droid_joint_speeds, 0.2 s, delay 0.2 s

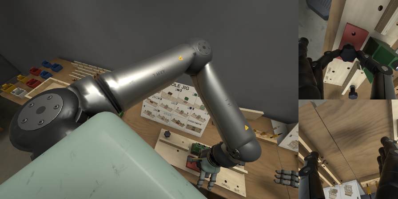R joints 101 59 -124 91 -65 5 31, 519 -432 121, 0 0 -100, 0 100 0, 126, tips 0 -75 145, 23 74 147, 0 74 147, -23 74 147. L joints 95 -9 -118 105 -60 -2 58, 342 -83 93, 0 0 -100, 81 59 0, 29, tips 0 25 144, 23 -85 141, 0 -22 146, -23 -88 140. Torso joints 853. Base. Head 42 53. Camera 111 46 732, 45 41 -80, 67 -75 0

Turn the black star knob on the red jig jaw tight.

[0.01, 0.00, 0.00, 0.00, -0.01, 0.01, 0.00, 0.00, 0.000, 0.000, 0.000, 0.000, 0.000, 0.000, 0.000, 0.000, 0.000, 0.000, 0.000, 0.000, 0.06, -0.02, -0.04, 0.01, 0.07, 0.04, -2.01, 0.89, 0.000, 0.000, 0.000, 0.000, 0.000, 0.000, 0.000, 0.000, 0.000, 0.000, 0.000, 0.000, -0.007, 0.000, 0.000, 0.00, 0.00, 0.00]
